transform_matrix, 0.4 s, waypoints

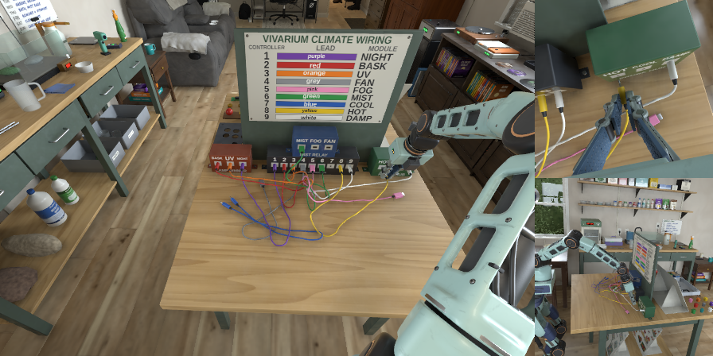R 664 -250 61, 37 1 -93, 1 -100 -1, 11. Base. Camera 2 138 669, 72 3 -70, 4 -100 0
matrix: 0.928 0.012 0.373 0.664 0.008 -1.000 0.011 -0.250 0.373 -0.007 -0.928 0.061; gripper: 0.011
base: 0.000 0.000 0.000

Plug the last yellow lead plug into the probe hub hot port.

matrix: 0.928 0.012 0.373 0.675 0.011 -1.000 0.003 -0.251 0.373 0.001 -0.928 0.063; gripper: 0.000
